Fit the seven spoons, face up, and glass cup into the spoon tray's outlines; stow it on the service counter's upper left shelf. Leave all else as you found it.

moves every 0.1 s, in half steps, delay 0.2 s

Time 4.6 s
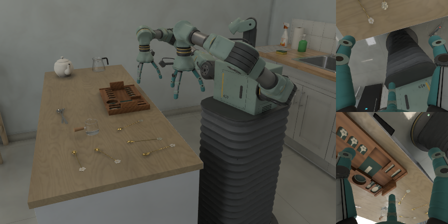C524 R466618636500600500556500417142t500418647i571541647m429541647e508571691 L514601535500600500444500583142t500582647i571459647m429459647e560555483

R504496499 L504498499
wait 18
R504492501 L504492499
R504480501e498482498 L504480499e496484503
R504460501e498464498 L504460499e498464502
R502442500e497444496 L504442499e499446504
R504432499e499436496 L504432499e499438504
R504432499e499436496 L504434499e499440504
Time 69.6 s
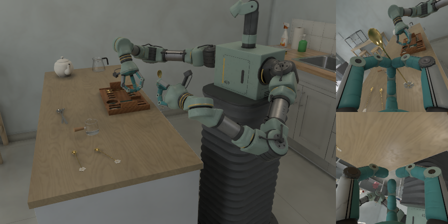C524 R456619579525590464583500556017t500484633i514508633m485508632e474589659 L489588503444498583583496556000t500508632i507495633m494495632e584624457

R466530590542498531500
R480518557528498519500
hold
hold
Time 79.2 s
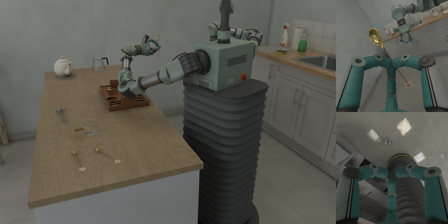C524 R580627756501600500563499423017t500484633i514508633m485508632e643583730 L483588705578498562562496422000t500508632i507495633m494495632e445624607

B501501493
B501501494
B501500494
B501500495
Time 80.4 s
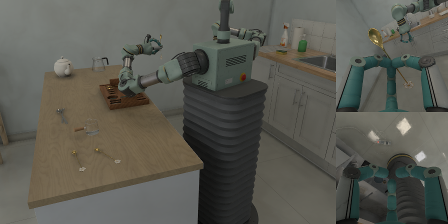C524 R585627756501600500560499420017t500484633i514508633m485508632e648583728 L487588708581498559559496419000t500508632i507495633m494495632e444624613

B503500482
B505501464
B508501448
L502500500500500500500 B510502437
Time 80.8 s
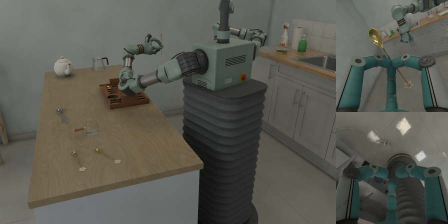C524 R588627756501600500558499419017t500484633i514508633m485508632e650583727 L489588710582498557557496418000t500508632i507495633m494495632e444624616

B511501433
L487500496 B500500502
hold
hold
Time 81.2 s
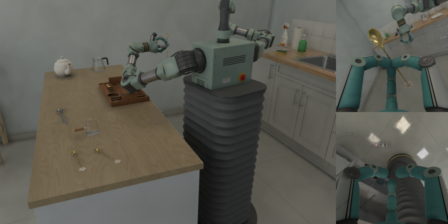C524 R600628756500600499552499414017t500484633i514508633m485508632e658583721 L497588719586499551551496414000t500508632i507495633m494495632e444624627

L493500495
hold
hold
hold
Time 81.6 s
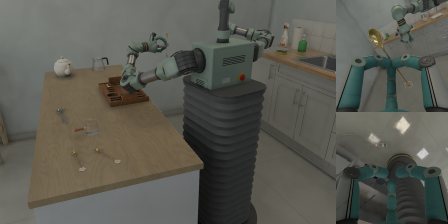C524 R599627756501600500551499414017t500484633i514508633m485508632e658583721 L496587718586498551551497414000t500508632i507495633m494495632e444624627

hold
hold
hold
L497498496i497503497
Lm503504497
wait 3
Le498494500
Le486478492
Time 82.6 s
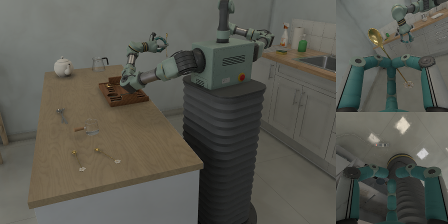C524 R599627756501600500551499414017t500484633i514508633m485508632e658583721 L496587718586498551551496414000t500508632i507495633m494495632e444624627

Le475462484
Li496503497m504504497e468448480
Le468444480
Le470442481
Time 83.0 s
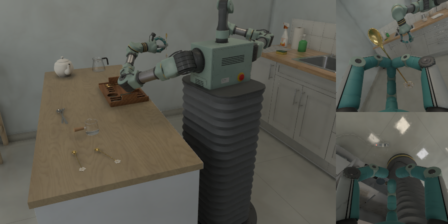C524 R599627756501600500551499414017t500484633i514508633m485508632e658583721 L495588719586498551551496414000t500508632i507495633m494495632e442621626

Le475446484
Le477444488
Le480444490
hold
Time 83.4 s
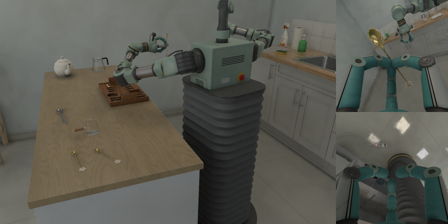C524 R599627756501600500551499414017t500484633i514508633m485508632e659583721 L496587718586498551551496414000t500508632i507495633m494495632e437612622

hold
hold
hold
L499498496
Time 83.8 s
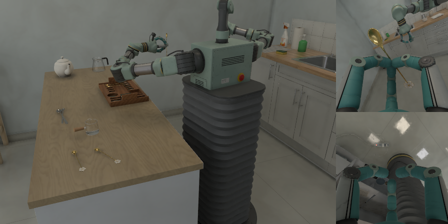C524 R599627756501600500551499414017t500484633i514508633m485508632e659583721 L496587719586498551551496414000t500508632i507495633m494495632e434605621

L499498496
hold
L488504492488500500500
L473510487469500500500e494484491
L449522477440496497500
L429532469414492496500
L412540464395484495500
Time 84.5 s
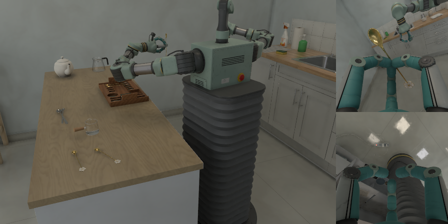C524 R599627756501600500551499414017t500484633i514508633m485508632e659583721 L494588718586501551551491414000t500508632i507495633m494495632e433604620

L405544461389476496500
L403546459387468497500
L403546461390460498500
L403546461392452500500
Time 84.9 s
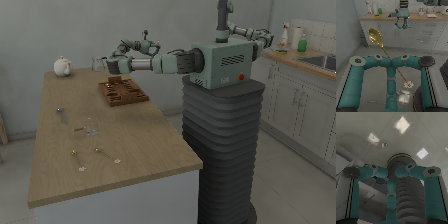C524 R599627756501600500551499414017t500484633i514508633m485508632e659583721 L482595713583526549555450433000t500508632i507495633m494495632e430592614

L405546461394446501500e505424503
L405546461399438505500e508426509
L408546462403432506500
L408546462408426511500
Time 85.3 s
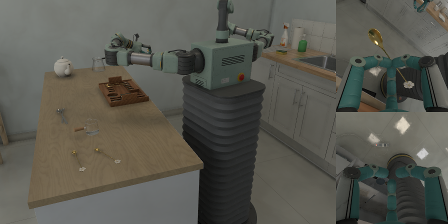C524 R599627756501600500551499414017t500484633i514508633m485508632e659583721 L466604707572555543564424488000t500508632i507495633m494495632e429580611

L408548462413422512500
L406548463420416517500
L408548462424412520500
L408548462431408523500
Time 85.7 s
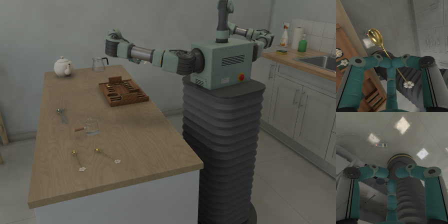C524 R599627756501600500551499414017t500484633i514508633m485508632e659583721 L450613702553578533559438552000t500508632i507495633m494495632e431569612

L408548462438404528500
L410548464447402530500
L412550466454402535500
L421552468463412533500
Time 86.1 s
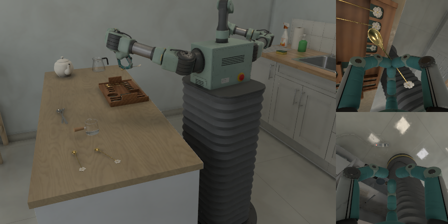C524 R599627756501600500551499414017t500484633i514508633m485508632e659583721 L434622696530594518527473593000t500508632i507495633m494495632e433564616

L432554472471424532500e513502538
L449558479480442524500e510512533
L466562484487458519500
L480564490492476512500
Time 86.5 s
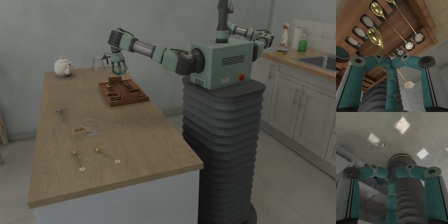C524 R599627756501600500551499414017t500484633i514508633m485508632e659583721 L419631691506600505479497598000t500508632i507495633m494495632e435562620

L491566494
L497560494
L501548496
L501532496
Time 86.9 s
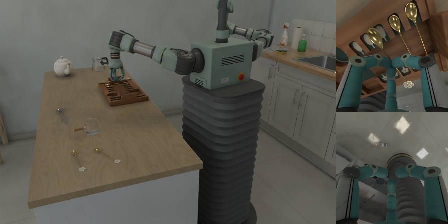C524 R599627756501600500551499414017t500484633i514508633m485508632e659583721 L414641689497600499462500592000t500508632i507495633m494495632e435566623

hold
hold
hold
hold
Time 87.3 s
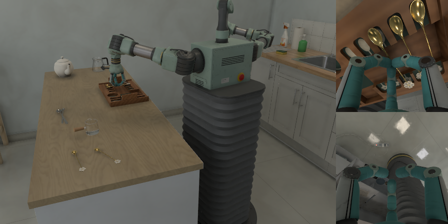C524 R599627756501600500551499414017t500484633i514508633m485508632e659583721 L414648689497600498462500592000t500508632i507495633m494495632e435569623

hold
L502498498500500502500
L504498499499502504500
L504500499497502507500
L504502501497504507500
L504508499497502505500
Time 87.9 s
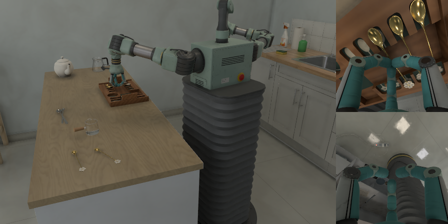C524 R599627756501600500551499414017t500484633i514508633m485508632e659583721 L414648689495600498462500592000t500508632i507495633m494495632e435569623

L502510500
L502510498
L502508498
hold
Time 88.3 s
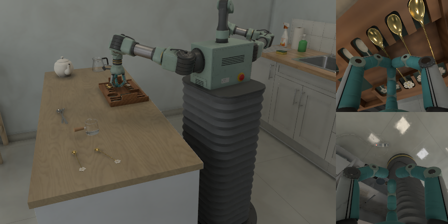C524 R599627756501600500551499414017t500484633i514508633m485508632e659583721 L415650689493600497463501593000t500508632i507495633m494495632e435570625

L501500496
hold
hold
Lt500498498i497503497m503503497
Lt500501499i500501498m499501498
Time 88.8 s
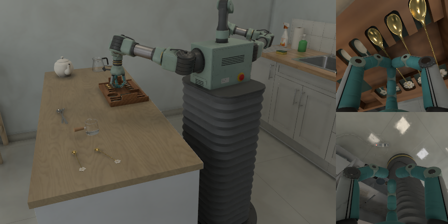C524 R599627756501600500551499414017t500484633i514508633m485508632e659583721 L415651689493600497463501593000t500508632i507495633m494495632e435570625

Lt500505500i504498500m495498500
Lt500506500i505497500m493497500
Lt500505501
Lm497499501
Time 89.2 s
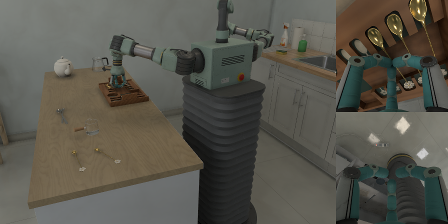C524 R599627756501600500551499414017t500484633i514508633m485508632e659583721 L415651689493600497463501593005t500511632i509495632m492495632e435570625

hold
L502496498i501500500
L502494498
L502490498
L502482498
L502470498
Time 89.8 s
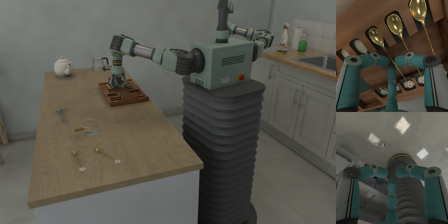C524 R599627756501600500551499414017t500484633i514508633m485508632e659583721 L415651689493600497463501593013t500515633i512493632m488493633e435570625

L502450498t500499500
L502432498e506476497
L502420498e506474497
L502418498
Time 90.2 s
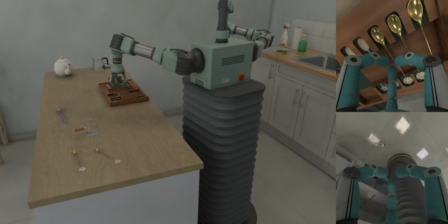C524 R599627756501600500551499414017t500484633i514508633m485508632e659583721 L415647689493600497463500593013t500515633i512493632m488493633e435568625

L501432496
L501456496
hold
hold
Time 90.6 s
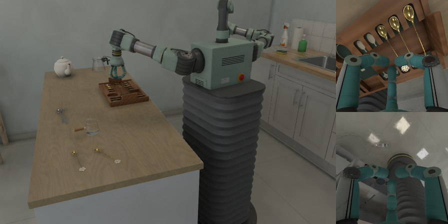C524 R599627756501600500551499414017t500484633i514508633m485508632e659583721 L415635689493600497463500593012t500514633i512493632m488493633e436563623

hold
B500500499
B502500489
B505500472
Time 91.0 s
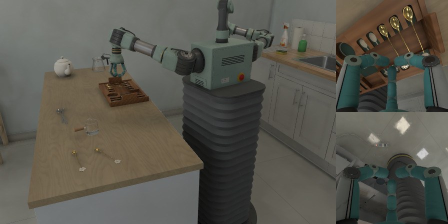C524 R599627756501600500551499414017t500484633i514508633m485508632e659583721 L415632689493600497463501593012t500514633i512493632m488493633e436562623

B508500454
B510499444
B510499444
B509500455
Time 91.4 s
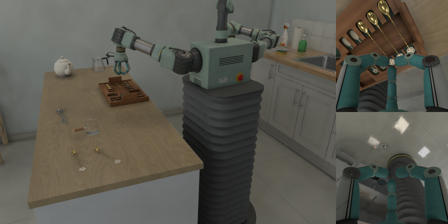C524 R611627754501600500543499410017t500484633i514508633m485508632e665583716 L422632704493600498472500596012t500514633i512493632m488493633e437562634

B505500473
hold
hold
hold
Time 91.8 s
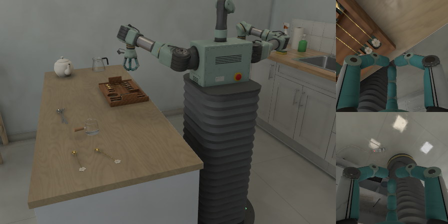C524 R627628752500600499533499406017t500484633i514508633m485508632e677583705 L433633724492600498482501598012t500514633i512493632m488493633e440561654

hold
hold
hold
hold
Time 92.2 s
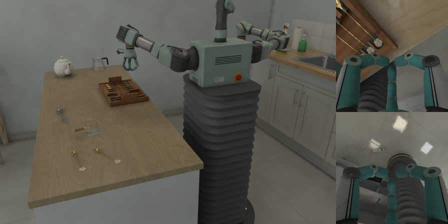C524 R626627751501600500533500406017t500484633i514508633m485508632e678583705 L432632722492600498482500598012t500514633i512493632m488493633e440561654

hold
hold
hold
hold
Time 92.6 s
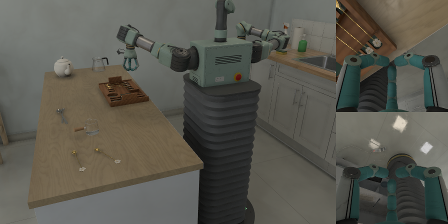C524 R626627751501600499533499406017t500484633i514508633m485508632e677583705 L432632723492600498482501598012t500514633i512493632m488493633e440562654

hold
hold
L487498474500504500500t500504500i503498500m497498500
L470498447500510498500
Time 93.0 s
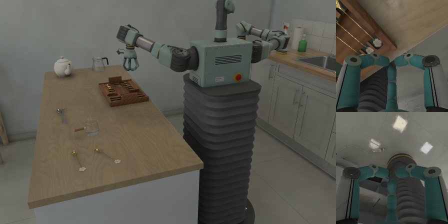C524 R626627751501600499533499406017t500484633i514508633m485508632e677583705 L432632723492600498482501598012t500514633i512493632m488493633e440562654

L446496408500520498500
L429496379500526498500e441510389
L417498361499530496500e439516371
L414498353499530496500e442532364
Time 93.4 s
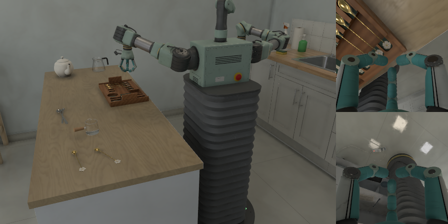C524 R626627751500600499533499406017t500484633i514508633m485508632e677583705 L427632715493600498489501599019t500518633i515491632m485491633e436561647

L413498351497532496500e453536366
L416498353497532496500e463540369
L416498353498532498500e472542373
L416498353498532498500e481546377
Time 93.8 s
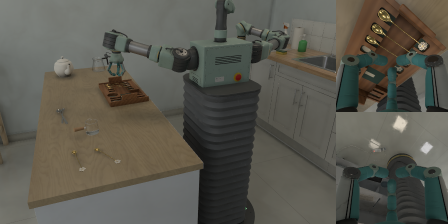C524 R626627751501600500533499406017t500484633i514508633m485508632e677583705 L413632691494600499506501600020t500518633i515491632m485491633e426565625

L416498353500532498500e489548384
L416498353499532496500
L416498353499532496500
L416498355498532498500
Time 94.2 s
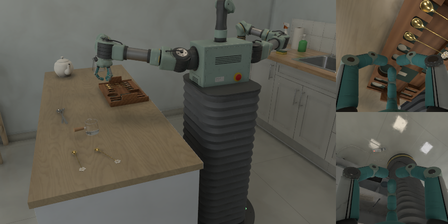C524 R626627751501600500533499406017t500484633i514508633m485508632e677583705 L399632668496600500524501597020t500518633i515491632m485491633e422572603

L416498355498532498500
L416498355498532498500
L416496353500532498500
L416496353500534498500
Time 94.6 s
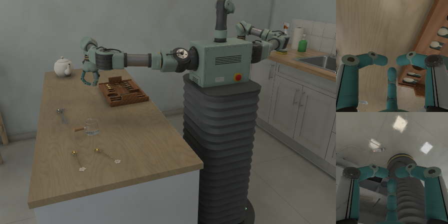C524 R626627751501600500533499406017t500484633i514508633m485508632e677583706 L384632645497600500540501591020t500518633i515491632m485491633e423580586

L416498353498534498500
L416498355498534498500
L421502360498534498500
L427510369498534498500
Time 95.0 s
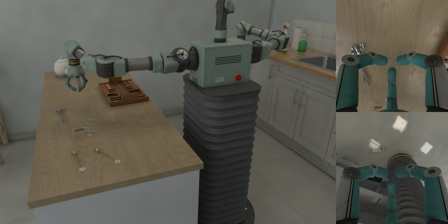C524 R626627751501600500533499406017t500484633i514508633m485508632e677583706 L370632621499600501556500583020t500518633i515491632m485491633e424587578

L439530389498538500500
L449548414498540500500
L464568438498542502500
L475576456500540502500
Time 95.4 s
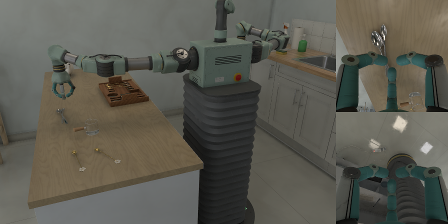C524 R626627751501600500533499406017t500484633i514508633m485508632e677583706 L358636601501600500571499570020t500518633i515491632m485491633e424585579

L487570472500530502500
L493554485500520502500
L499530494500510502500
hold
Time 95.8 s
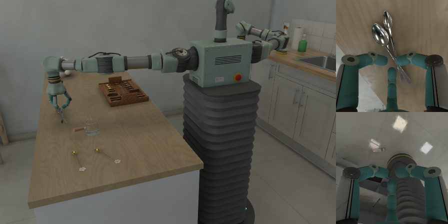C524 R626627751501600500533499406017t500484633i514508633m485508632e677583706 L353648594501600500584499554020t500518633i515491632m485491633e423585584

hold
hold
hold
hold
hold
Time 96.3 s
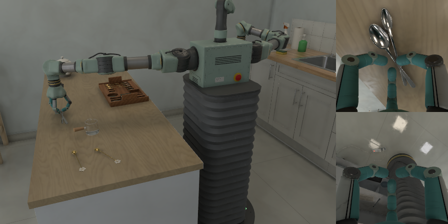C524 R626627751501600500533499406017t500484633i514508633m485508632e677583706 L353651594500600500586500551020t500518633i515491632m485491633e423586585

L506496501
L507494503
hold
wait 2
L504498499
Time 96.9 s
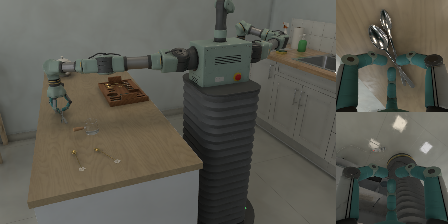C524 R626627751501600500533499406017t500484633i514508633m485508632e677583706 L353651594500600500586500551020t500518633i515491632m485491633e423586584

L504500497
L504504497
L503506495
L503506495
L503504495
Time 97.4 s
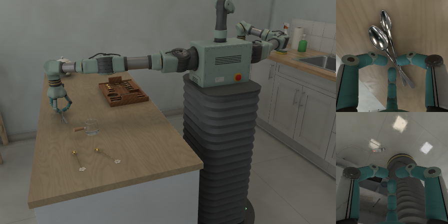C524 R626627751501600500533499406017t500484633i514508633m485508632e677583706 L353651594500600500586500551020t500518633i515491632m485491633e423586584

L501502496
hold
hold
hold
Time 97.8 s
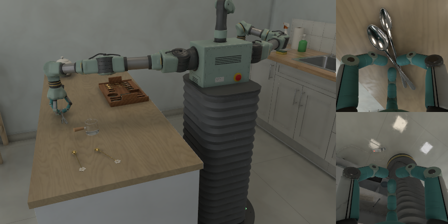C524 R626627751501600500533499406017t500484633i514508633m485508632e677583706 L353653594500600500586500551020t500518633i515491632m485491633e423587585

hold
hold
L504498499
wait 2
L504498499
hold
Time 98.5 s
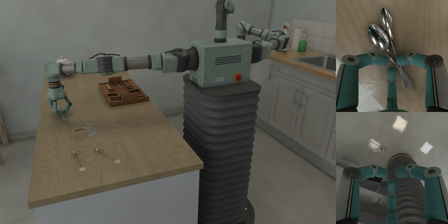C524 R626627751501600500533499406017t500484633i514508633m485508632e677583706 L353653594500600500586500551020t500518633i515491632m485491633e423587585

L504500497
Lt500495500i497502500m504502500
L504498497t500494500i496503500m505503500
L504496499
Lt500495500i496502500m505503500
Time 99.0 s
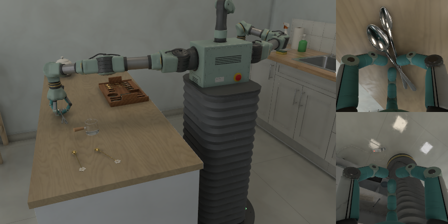C524 R626627751501600500533499406017t500484633i514508633m485508632e677583706 L353654593500600500586500551018t500517633i515491633m485491633e423587585

Lt500495500i496502500m505503500
Lt500495500i496502500m505503500
Lt500500499i496503500m505503500
Lt500501499i495503499
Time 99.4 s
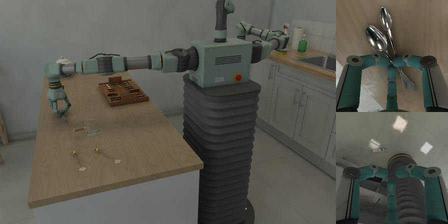C524 R626627751501600500533499406017t500484633i514508633m485508632e677583706 L353654594500600500586500551005t500510633i510494633m491495633e423587585

Li495504499
Lt500496498i498502497m503502497
Lt500494497i496502496m505503495
hold
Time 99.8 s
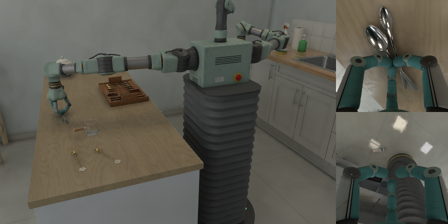C524 R626627751501600500533499406017t500484633i514508633m485508632e677583706 L353654593500600500586500551002t500511633i507496634m494496634e423587585

hold
hold
L504494499
L504490497
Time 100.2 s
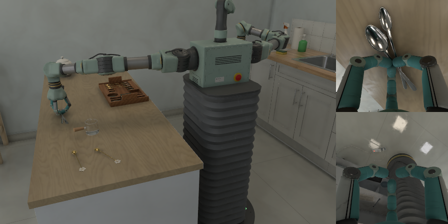C524 R626627751501600500533499406017t500484633i514508633m485508632e677583706 L353654594500600500586500551001t500510633i507495633m494496633e423587585

L504484499
L504474499500498500500
L507448505500492500500
L512422512500482500500
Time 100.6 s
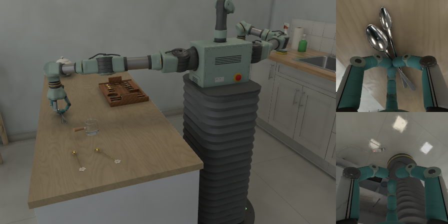C524 R626627751501600500533499406017t500484633i514508633m485508632e677583706 L353653593500600500586500551001t500510633i507495633m494495633e423587585

L530400529498462500500
L549392542496446501500
L573414552492438501500
L591444552488440500500
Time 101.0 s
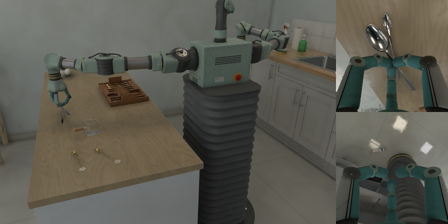C524 R626627751501600500533499406017t500484633i514508633m485508632e677583706 L356641597501600500579499561001t500510633i507495633m494495633e423585581

L612474554484440499500
L629488561481440497500e514506457
L643496567479438498500
L651498569477438498500
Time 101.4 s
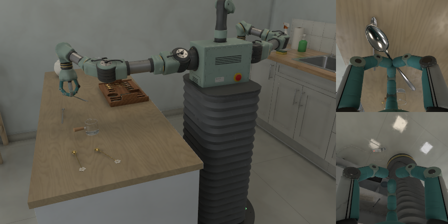C524 R626627751501600500533499406017t500484633i514508633m485508632e677583706 L370632605501600494554504584001t500510633i507495633m494495633e426590572

L655500569478436500500
L653500569478436500500
L653500569476436502500
L651502569474438503500
